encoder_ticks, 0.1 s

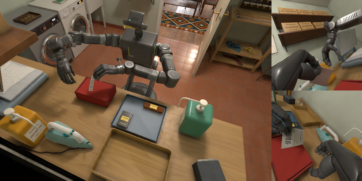R joints 124 45 -88 64 114 -79 -6, 607 -264 188, -11 18 -98, 84 54 0, 52, tips 15 13 124, 21 80 125, 4 81 125, -12 81 121, -28 82 109. L joints 101 24 -80 108 4 -37 88, 553 -131 207, 56 -66 -49, -37 33 -87, 0, tips 15 -42 124, 20 -53 125, 4 -53 125, -12 -51 121, -28 -51 109. Torso joints 179. Base. Camera 1121 313 897, -61 -18 -77, -32 95 3
3454,2565,1051,2778,3344,1145,1983,52,15,13,124,21,80,125,4,81,125,-12,81,121,-28,82,109,3200,2322,1135,3276,2099,1632,3045,0,15,-42,124,20,-53,125,4,-53,125,-12,-51,121,-28,-51,109,179,0,0,2048

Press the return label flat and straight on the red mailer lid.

3448,2567,1050,2802,3339,1161,2001,52,15,13,124,21,81,125,4,81,125,-12,81,121,-28,82,109,3078,2268,1209,3297,1943,1492,3148,0,17,-49,121,20,-47,123,4,-52,124,-12,-50,121,-28,-51,109,178,0,0,2048
